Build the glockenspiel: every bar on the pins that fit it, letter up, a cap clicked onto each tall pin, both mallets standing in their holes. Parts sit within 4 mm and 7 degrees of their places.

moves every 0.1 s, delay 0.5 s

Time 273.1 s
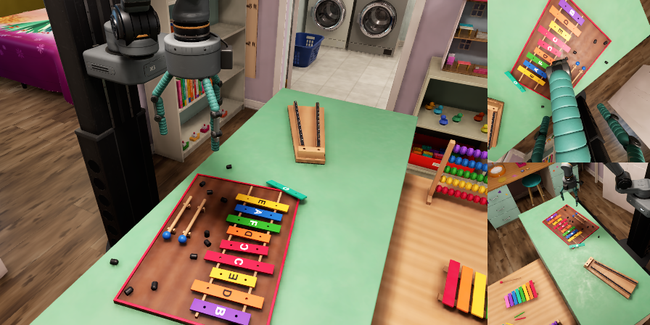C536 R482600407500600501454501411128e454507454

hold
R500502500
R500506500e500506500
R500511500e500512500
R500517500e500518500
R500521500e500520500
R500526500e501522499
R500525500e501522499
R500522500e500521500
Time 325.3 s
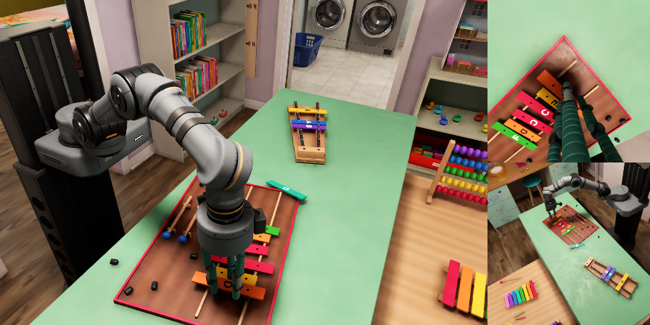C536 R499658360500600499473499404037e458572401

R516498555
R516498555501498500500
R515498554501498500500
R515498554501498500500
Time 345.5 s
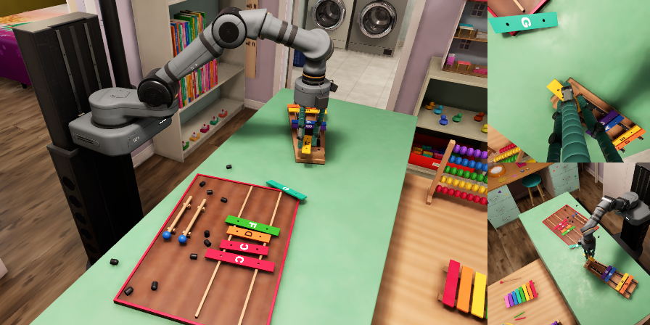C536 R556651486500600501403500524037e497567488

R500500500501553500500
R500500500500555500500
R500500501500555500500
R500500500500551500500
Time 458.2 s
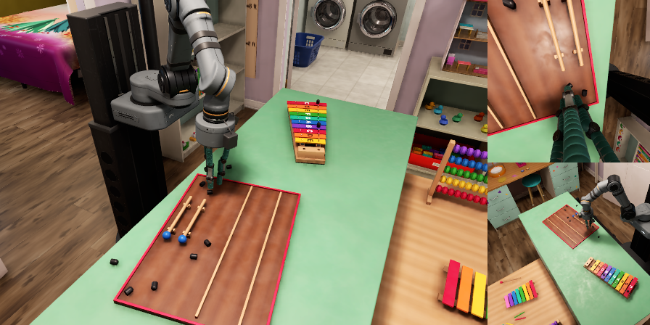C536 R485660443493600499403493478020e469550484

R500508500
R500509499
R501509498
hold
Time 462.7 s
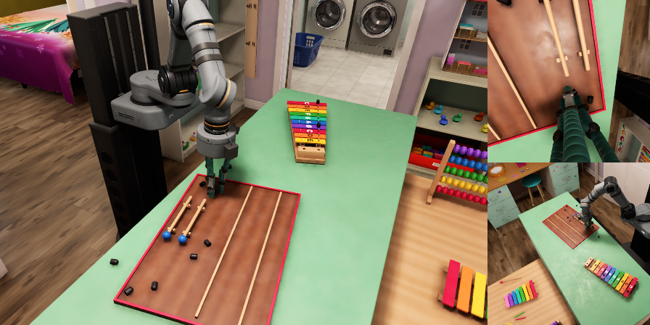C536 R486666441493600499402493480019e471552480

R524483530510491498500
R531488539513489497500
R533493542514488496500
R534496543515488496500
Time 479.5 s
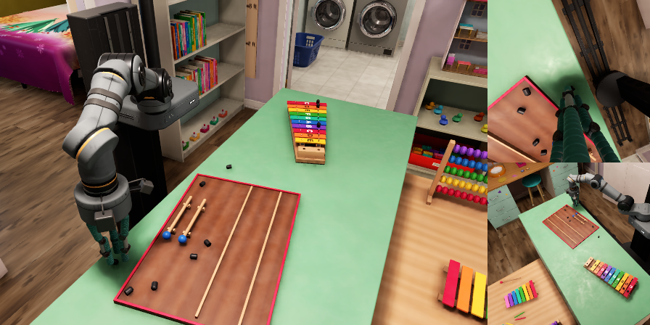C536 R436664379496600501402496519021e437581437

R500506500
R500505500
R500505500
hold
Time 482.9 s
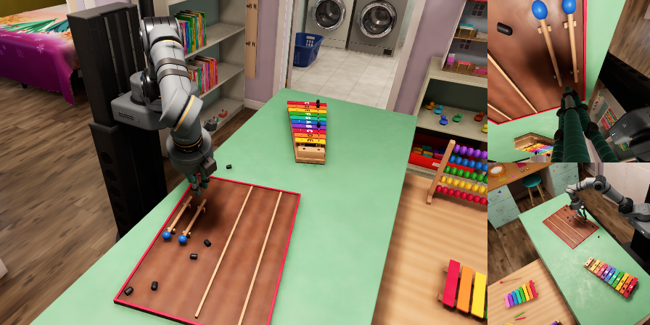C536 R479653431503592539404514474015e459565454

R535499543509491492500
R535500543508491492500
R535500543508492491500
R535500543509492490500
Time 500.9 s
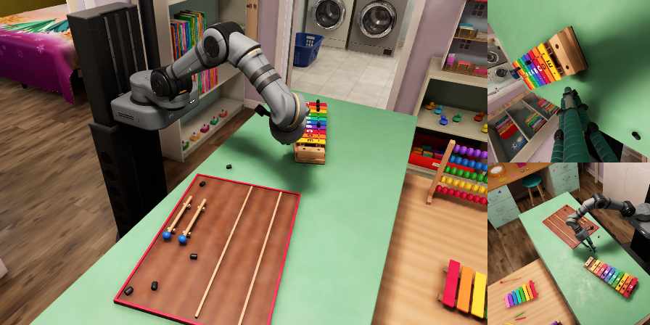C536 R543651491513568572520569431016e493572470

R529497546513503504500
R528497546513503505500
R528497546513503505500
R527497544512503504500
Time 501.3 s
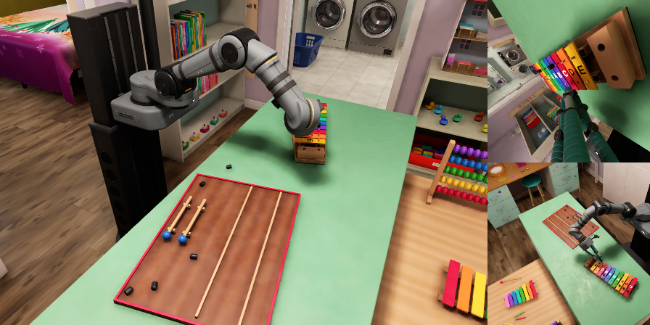C536 R555650511514554583511582444016e503577476

R524499539511503504500
R517503527508502503500
R510507514505502502500
R504505504
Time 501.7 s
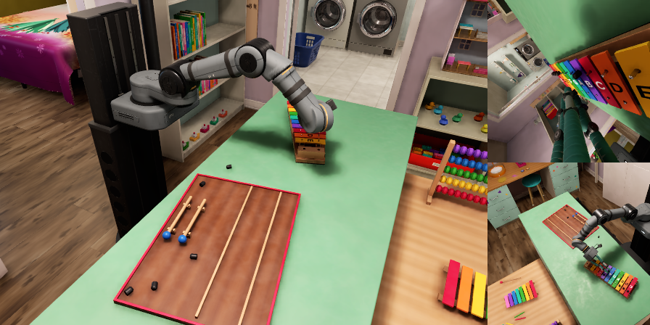C536 R568648531513538592503592461016e514586483

R501502500501501500500
hold
hold
hold
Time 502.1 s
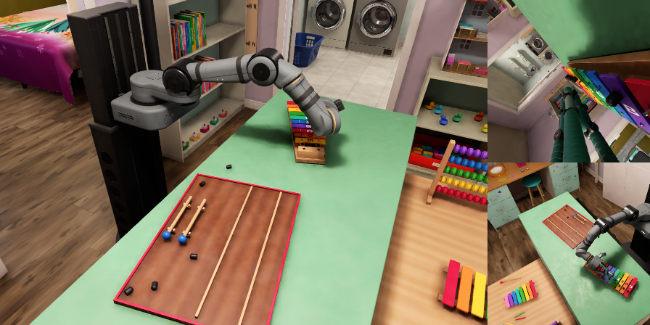C536 R577649545514526596497597475016e522595491

hold
hold
hold
hold
hold
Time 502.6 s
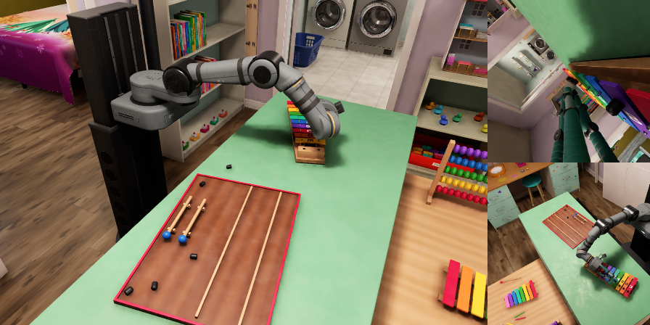C536 R577650546515524596496597476016e523597492

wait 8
R501504501
R502507502499500500500
R502508501
R501507500
R499507499
R498508499
R497514498497500500500
R498517498495500501500
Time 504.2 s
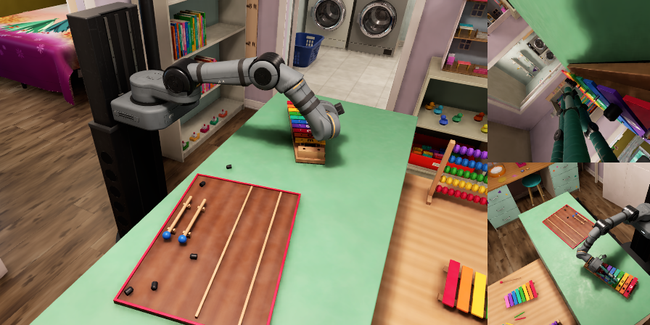C536 R578652546515525596496597475016e523598492

R497518497494499501500
R498519497494499502500
R498519497
R498517498
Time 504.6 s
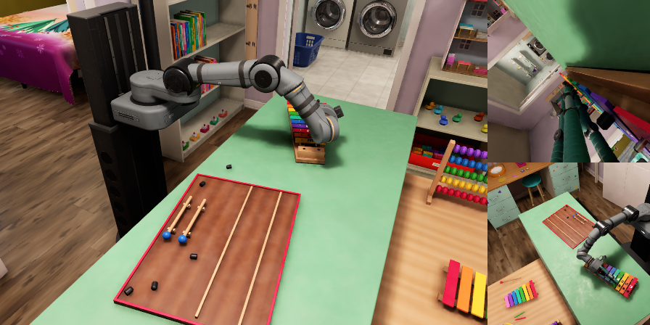C536 R578655546515525596497597475016e524600492

R498509498498499500500
R499500499501499500500
R499498499502499500500
hold
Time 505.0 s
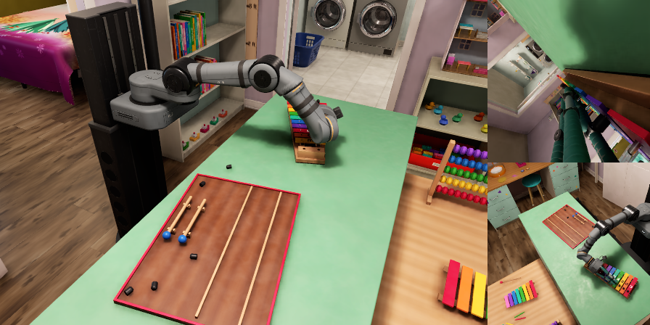C536 R578656546515527595496596473015e524600492

R499499499
hold
hold
hold
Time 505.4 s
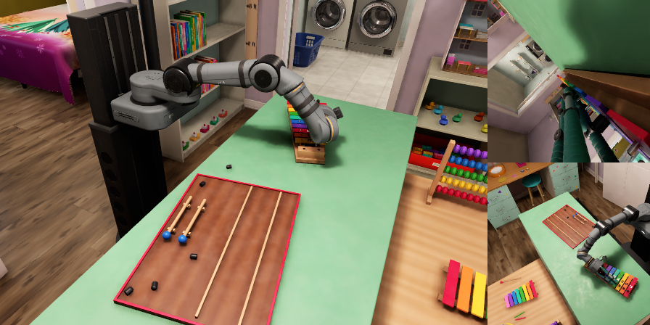C536 R578656546515527595496596473015e524600492

R499500499500500500510
R499500499500500500505
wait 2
R500499500
R500494500
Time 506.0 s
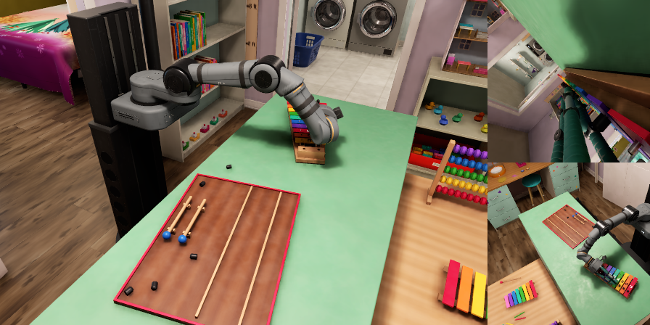C536 R578656546515526595496597474015e524600492

R500490502
R501489505
R501492507
R501496505
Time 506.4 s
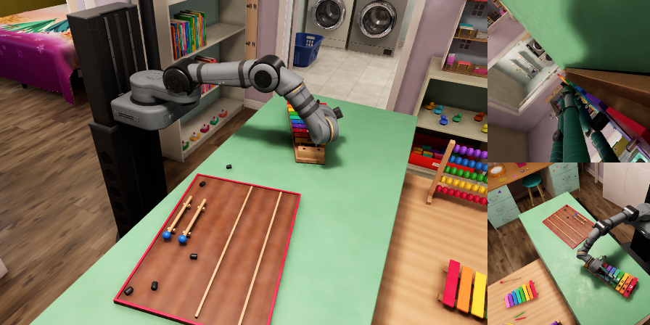C536 R577656546515526595496597474020e524600492

hold
hold
hold
R500501500500500500480
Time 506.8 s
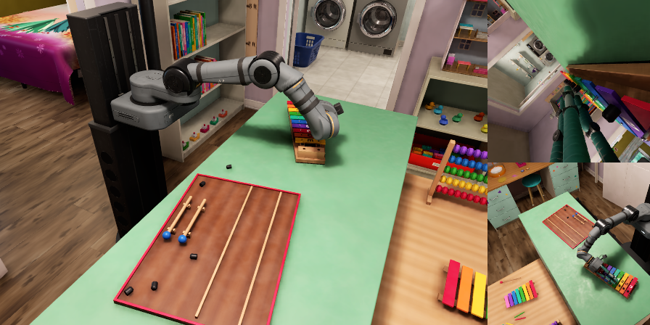C536 R578652547515526595497597474020e523597492

R501503500
R501505500
R500508500499500500500
R499511500498500500500
R499513499496500501500
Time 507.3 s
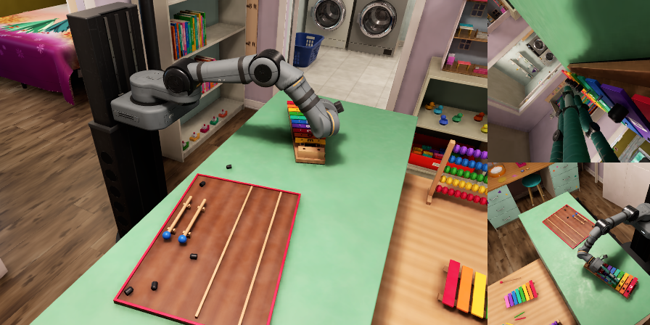C536 R578651548515526595496597474020e523596493

R499516498495500501500
R498520498494499501500
R498521498
R498519498496499502500
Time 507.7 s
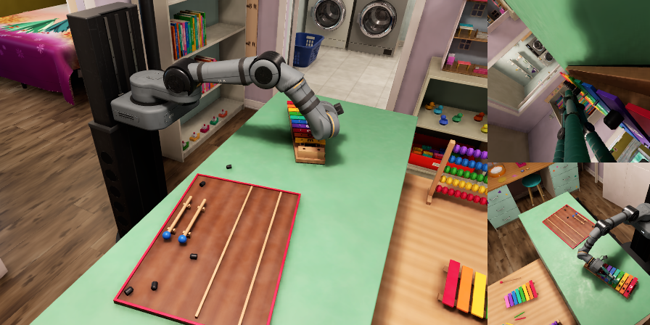C536 R578654548515527595497596474002e524598493

R499510499499499501500
R500501500501499501500
R500495500501499501500
R500492500501500500500
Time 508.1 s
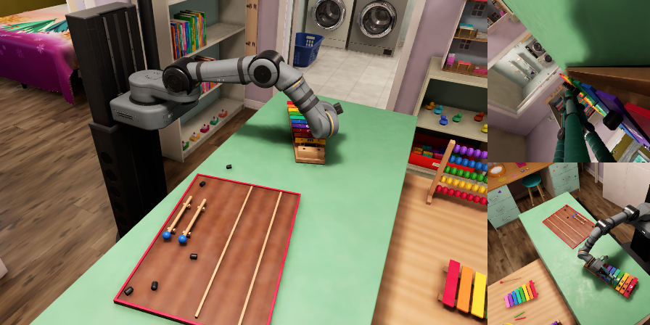C536 R578654548516528595497596472002e524598494

R499493500
hold
hold
R499491498500500501519
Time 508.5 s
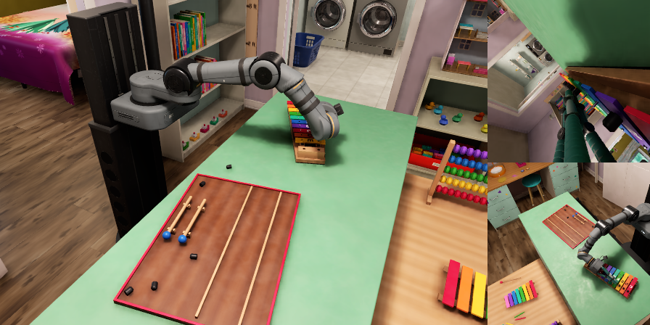C536 R578654548515527595496596474002e524598493

R497483494499501503500
R489483481496502508500
R480489467494504512500
R475495457494506515500
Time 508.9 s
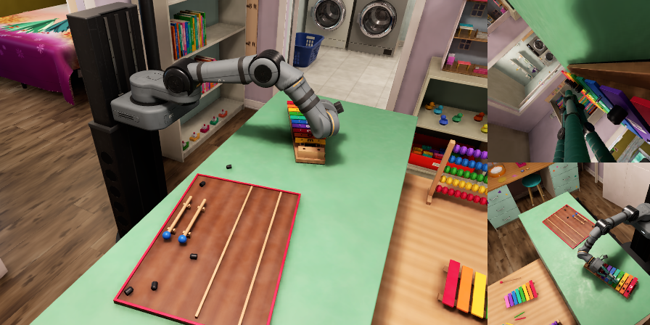C536 R578652548515526595496597474002e523597493

R473500455494506516500
R473503455493506516500
R473504455492507516500
R473504455493508516500
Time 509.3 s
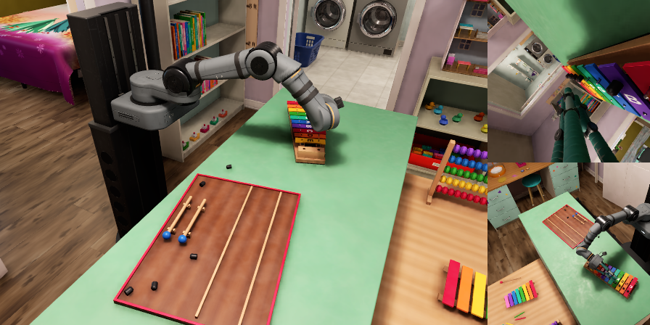C536 R575646543515531594488595471018e521591492

R472504455493508516500
R473504455493508516500
R473504456492509515500
R473504456492510514500
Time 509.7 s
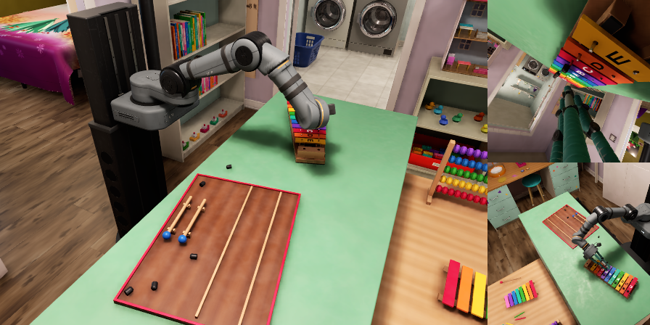C536 R563646523516543589464586464021e511581483

R473503456493510514500
R473503455493511514500
R473504455493511514500
R473504456492512513500
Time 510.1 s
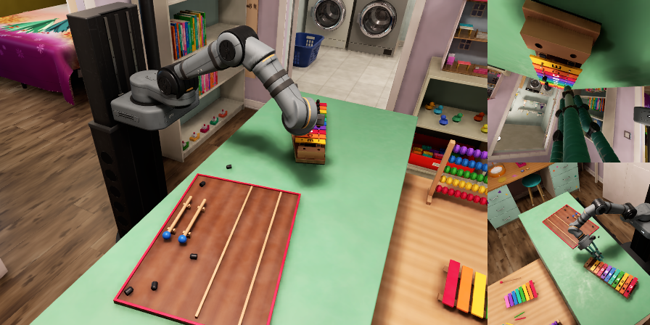C536 R551648504515556581440571462021e502575475

R474504456492512512500
R473504456492512512500
R473504456493513511500
R473504456493514511500
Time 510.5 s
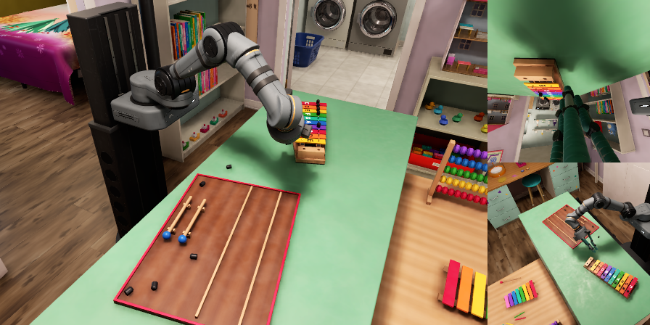C536 R539649485515568572422553467021e493572469

R473503456492514510500
R474503456492514510500
R474504456492514510500
R473504456492514509500
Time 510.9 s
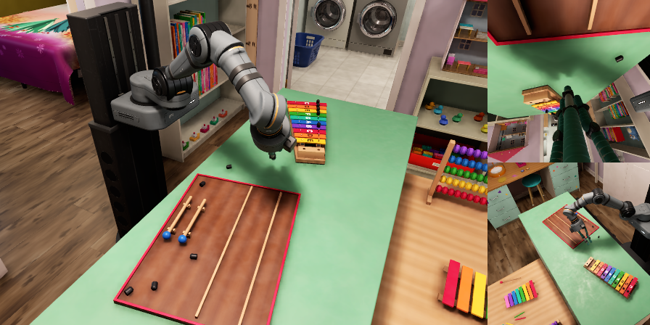C536 R528651466514578561408534478021e485570464

R473504456492515508500
R473504456492515508500
R473504456491516507500
R474504456491516506500
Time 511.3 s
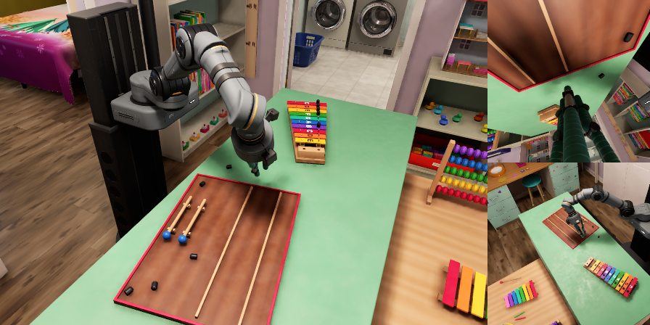C536 R516652447513586549402518496021e478570459

R473504456492516506500
R473504456492516506500
R473504456491516505500
R474504456491516504500
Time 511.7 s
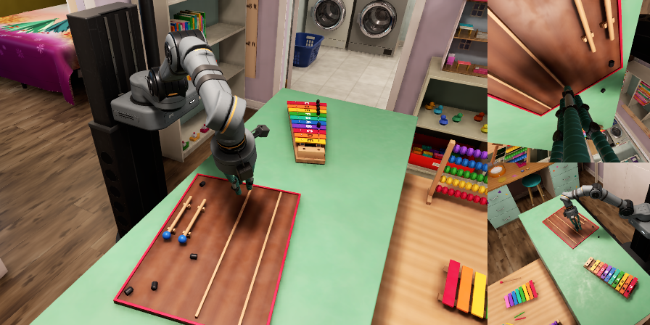C536 R504654428512592536402506517021e472572453

R474504456491517504500
R473504456491517503500
R475505458491516502500
R479506464492513502500
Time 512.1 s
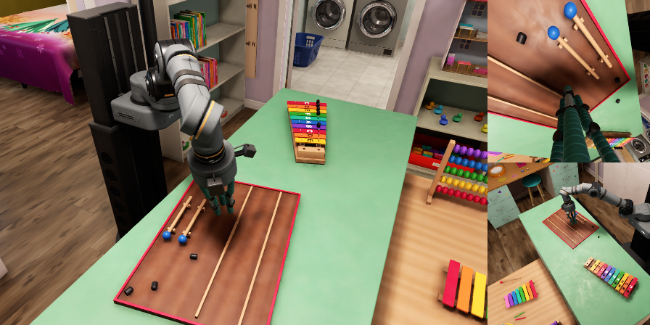C536 R493656409510597522408501540021e466575448

R484507472494513501500
R492505485498527500500
R498501495502544500500
R501499500504553500500
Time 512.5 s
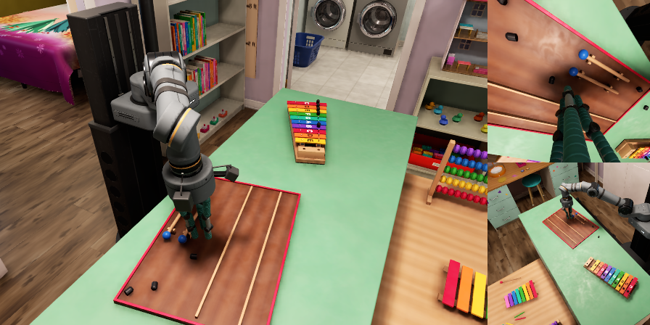C536 R481657390509599508421502561021e460581442

R501500500504555500500
R500500499503555499500
R500500500503555499500
R500500501504555500500e505512501
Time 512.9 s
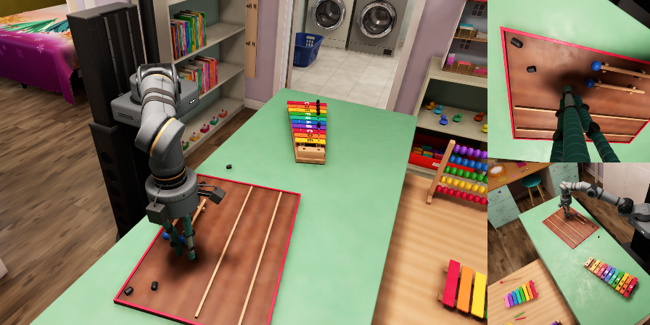C536 R475660381508600500446505584021e457586438

R500500500504555500500
R500501500504555499500
R500500501504555499500
R500500500504555499500
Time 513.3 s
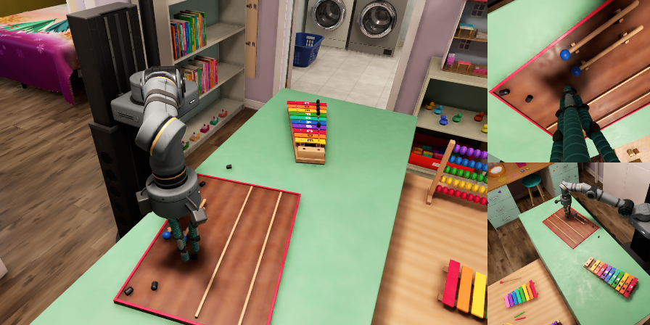C536 R475660381508600499524499597021e458589439

R500500500504551499500
R500501501503532500500
hold
R500500500500502500500
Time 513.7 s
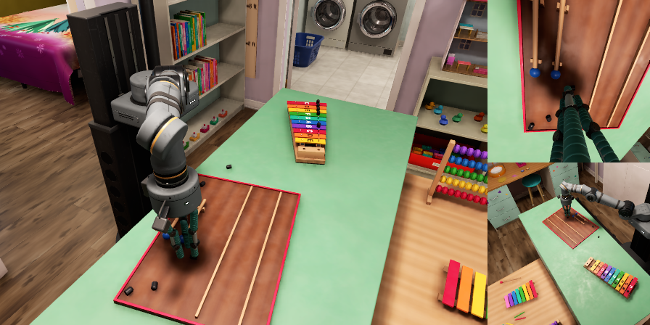C536 R475660381507600499587494549021e460594439

hold
hold
R500500500500499500500
hold
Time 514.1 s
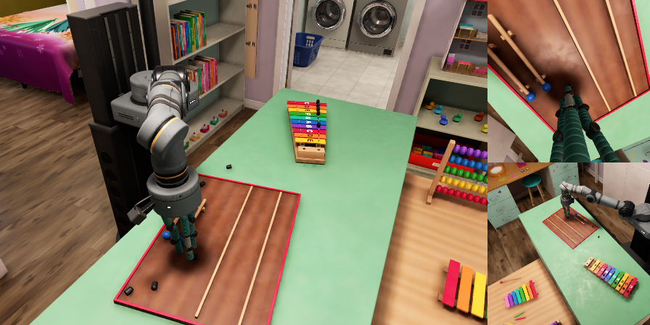C536 R475660381507600499599493491021e461597439

hold
R500507504500501500500
R500513507501502500500
R501513506501502500500
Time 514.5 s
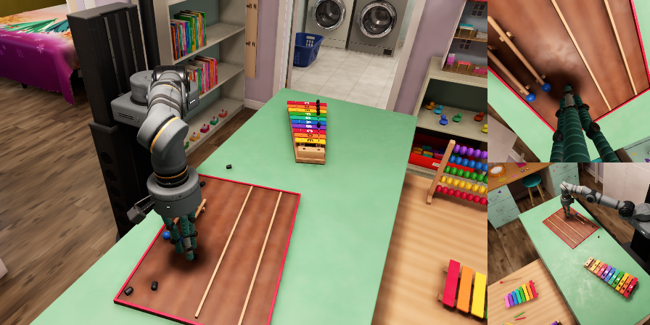C536 R475660381507600499599493491021e461597439

R500510501
R499508499
R500506500
hold
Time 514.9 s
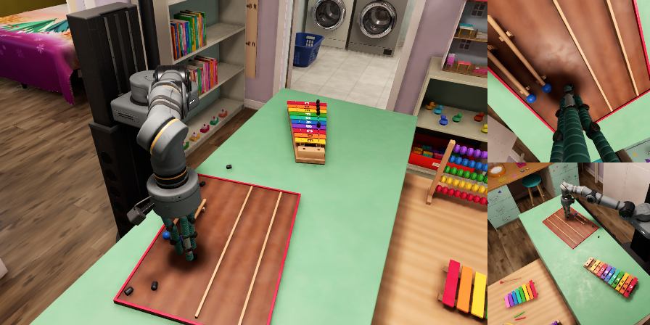C536 R475662382507600499599493490021e461598439

hold
hold
R501501500500500500487
hold
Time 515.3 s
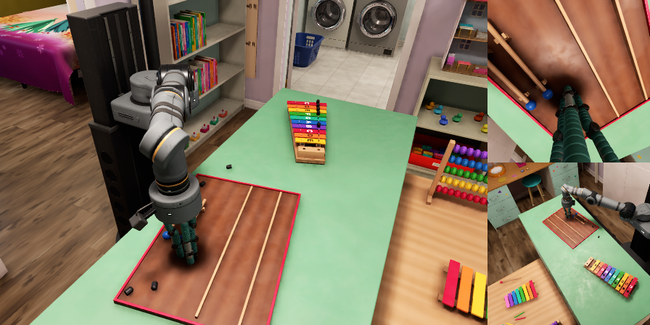C536 R475666382507600499599493489021e462600441

hold
R500499499
R500493500
R499487500
R499483500e498493498
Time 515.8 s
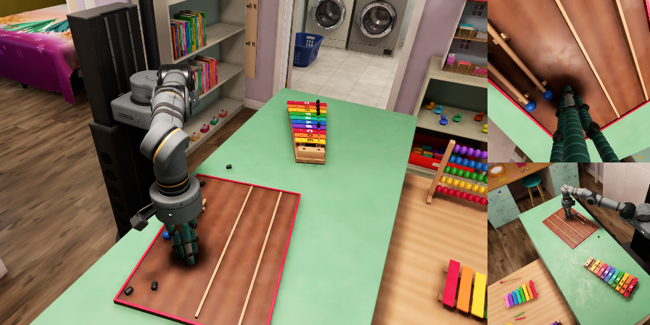C536 R475666383507600499599493489020e462601441

R500483500500496500500
R500489500498478501500
R500496500497457501500
R500500500496447501500
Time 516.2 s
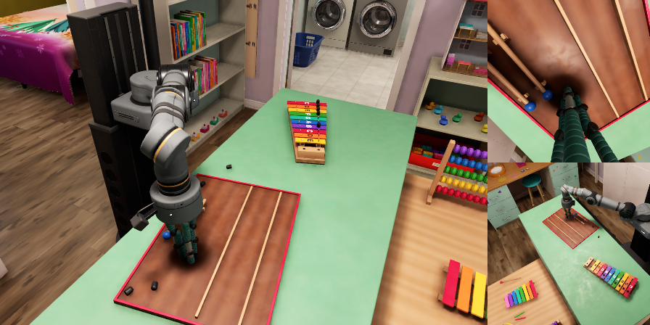C536 R476665382507600499599493489015e462600441

R499500499496445500500
R501500500496445500500
R501500500496445501500
R500500500496446501500
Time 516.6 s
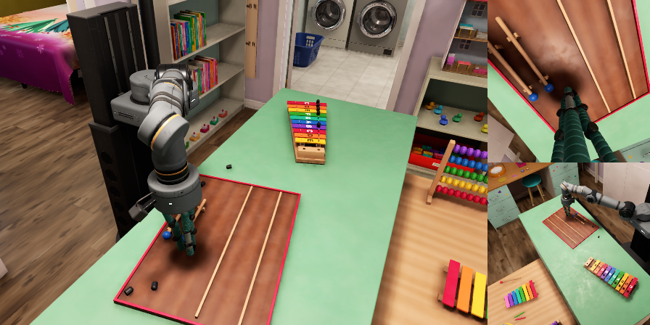C536 R475659382507600499600493503015e462596441

R500500500496446501500
R500499499496445500500
R502499502496448500500
R508498512498464497500
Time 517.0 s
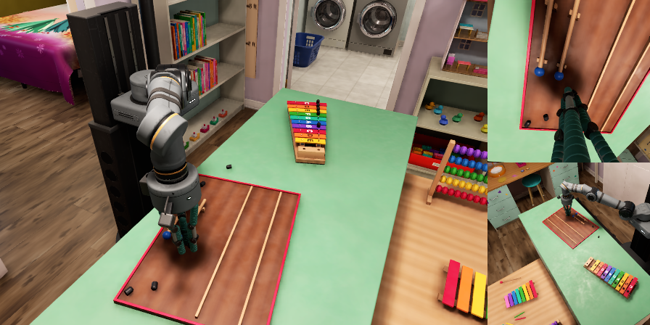C536 R475659383507600499567496574015e461591441

R518496525500481494500
R526494535501488492500e510479528
R530495542501488490500e511480532
R531496545501486488500e508480531
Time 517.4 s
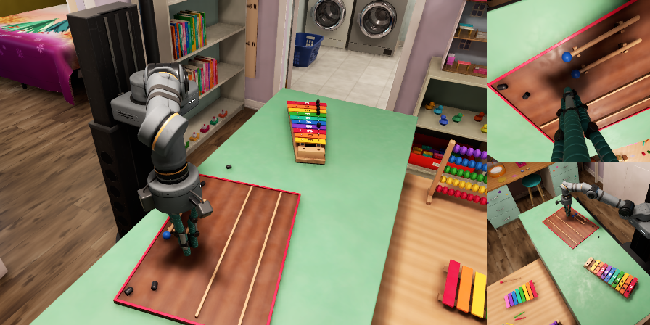C536 R476659383507600499492501600015e460587441

R531496545501486488500e506479529
R530496544501486488500
R531496544500486487500
R532496545499486487500
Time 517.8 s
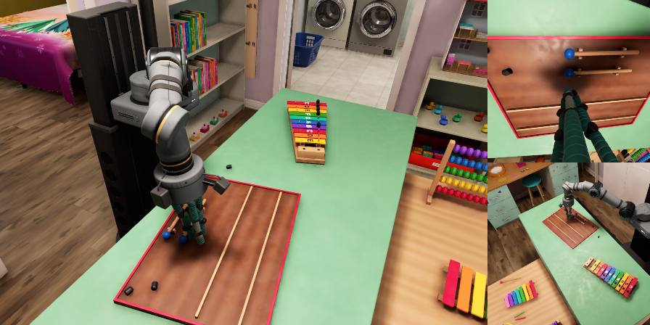C536 R482657392516599501456506589015e462579449

R532496545499487487500
R532496545498487487500
R531496544497487487500
R531496544497487486500
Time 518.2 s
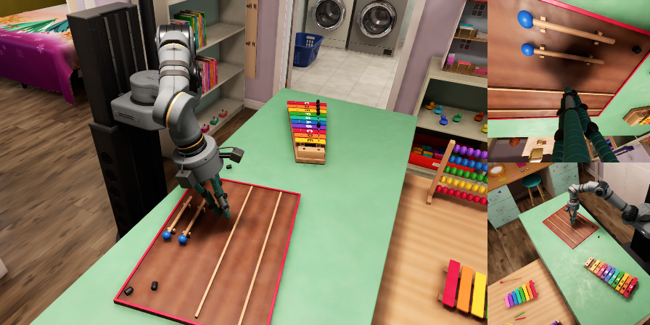C536 R496656411533594506440516579015e465570462

R532496545497487486500
R532497544496488486500
R532497544495488486500
R531497545494489486500
